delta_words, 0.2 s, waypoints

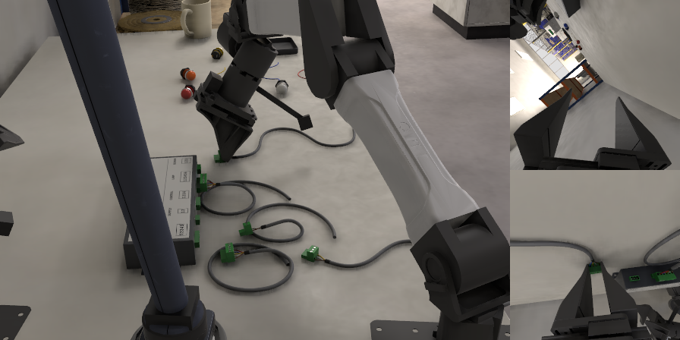R -62 483 945, -53 84 -10, 18 0 -98, 19. L -366 387 758, 16 27 95, -77 63 -5, 75. Camera 1346, -1 48 88, 100 3 0

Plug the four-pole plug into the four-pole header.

R right 3 up 44 near 15 tipaway 0 close 9 L right 0
